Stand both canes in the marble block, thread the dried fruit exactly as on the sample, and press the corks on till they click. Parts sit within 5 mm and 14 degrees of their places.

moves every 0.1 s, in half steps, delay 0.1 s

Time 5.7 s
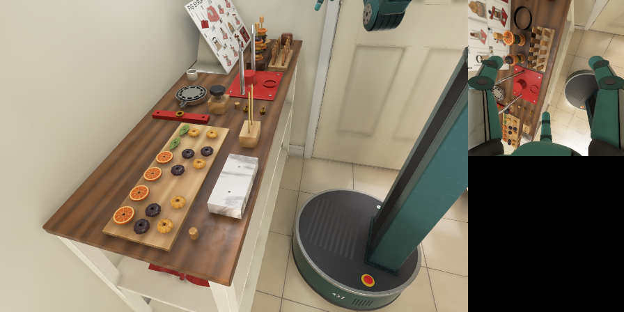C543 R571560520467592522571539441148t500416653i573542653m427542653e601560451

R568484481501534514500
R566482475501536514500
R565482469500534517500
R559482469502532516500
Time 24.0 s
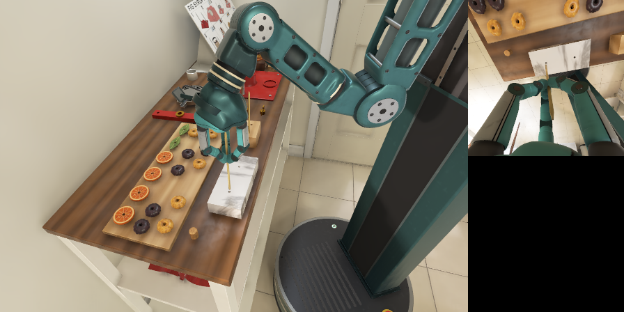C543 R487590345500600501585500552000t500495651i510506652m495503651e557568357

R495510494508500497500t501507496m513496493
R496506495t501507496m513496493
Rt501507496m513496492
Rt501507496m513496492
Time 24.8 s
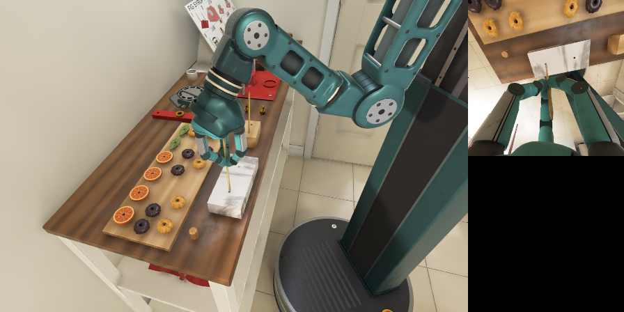C543 R486591344502600504585497552000t500495652i510506652m494503652e556568356

Rt501507496i485492491m513496493
R498500501t501507496i485492491m513496493
R497498502t501507496m513496492
R496498501t501506497i485492491m514497493
Rt501506497i485492491m514497493
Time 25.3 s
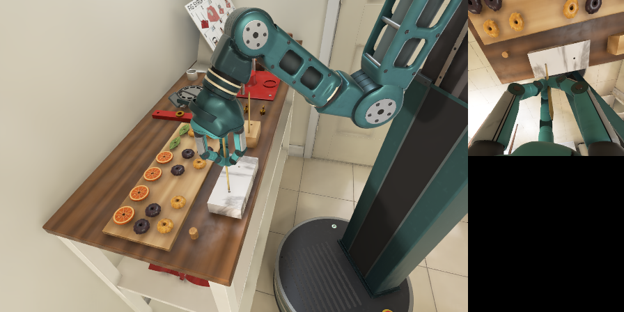C543 R486591344502600504585497552000t500495651i510506652m494503652e556568356

Rt501506497i485492491m513497493
Rt501507496m513497492
Rt501507496m513497492
Rt501507497m513497493
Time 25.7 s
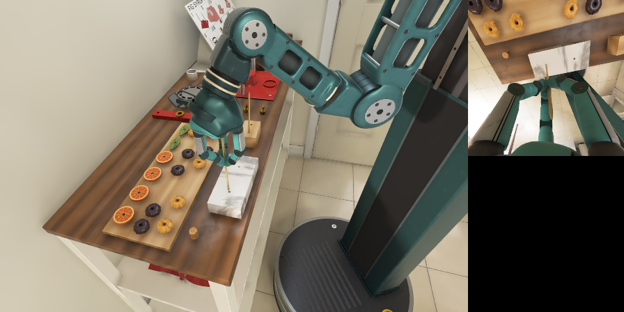C543 R486591344502600504585497552000t500495651i510506652m494503651e555568356

Rt501506496m513497493
Rt501506496m513497493
Rt501506496m513497493
Rt501506497i485492490m513497493
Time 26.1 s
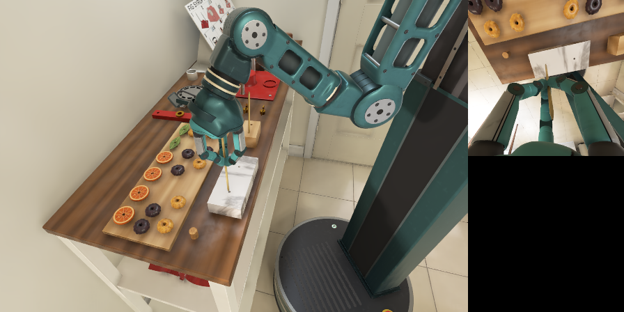C543 R486591344502600504585497552000t500495651i510506652m494503652e555568356

R503500500t501506497i485492490m513497493
R503502500t501506497m513497493
R502504499t501506497i485492491m513497493
R500504500t501505498i487493492m511498495
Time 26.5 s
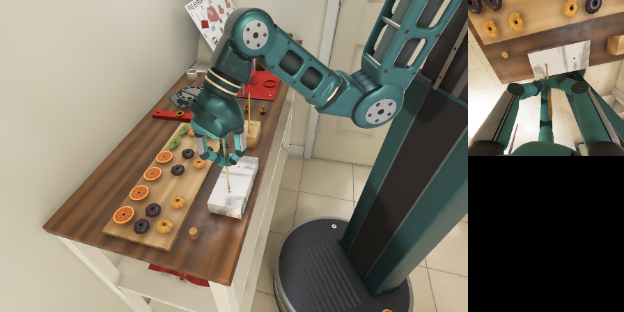C543 R486591344502600504585497552000t500495651i510506651m494503652e556568356

R500506500t501503499i489494494m509499496
R500512500t501503499i489494494m509499496
R500516500t501503498i487493492m509499495
R500520500t501504498i487493492m510499496
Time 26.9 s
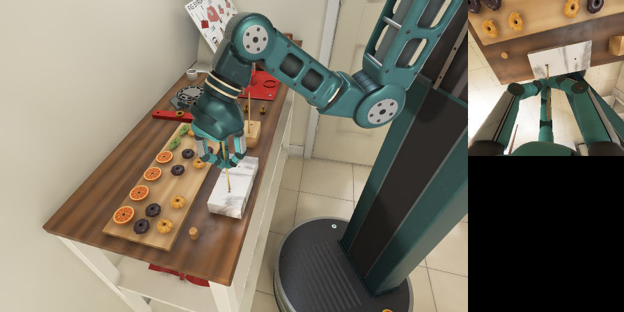C543 R486593344501600504585497552000t500494652i510506651m494503652e557568356

R500526500t501505497i486492491m512498494
R503526500t501507496i486492491m514497493
R500522500t500508495i490494494m514492491
R500512500
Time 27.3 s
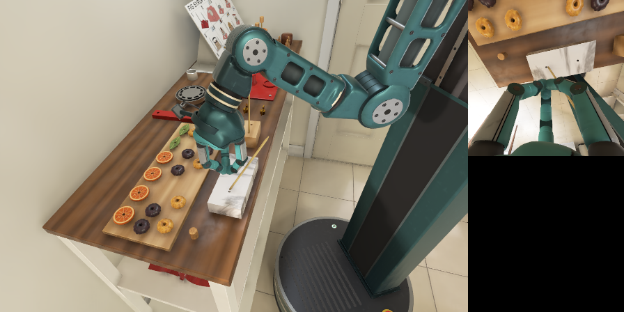C543 R486598344502600504585496552000t500495651i507504649m494503652e559568356

Rt500509495
Ri491495495
R500500500
hold
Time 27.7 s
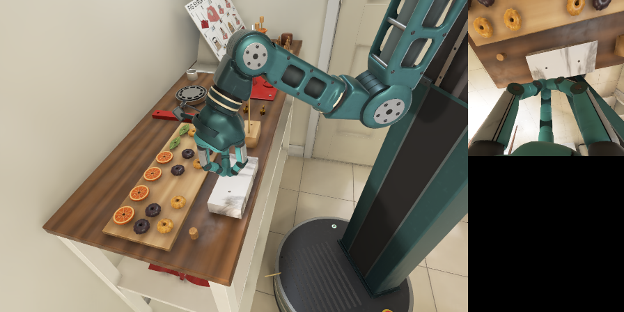C543 R486599344502600504585497552000t500494652i507504650m494504652e560568356

hold
Rt500502498i499500500m505497497
Rt500501499i501501501m503498498
R502494496t500497500i504502502m499500499
R506484488500498500500t500481502i516509503m485508501
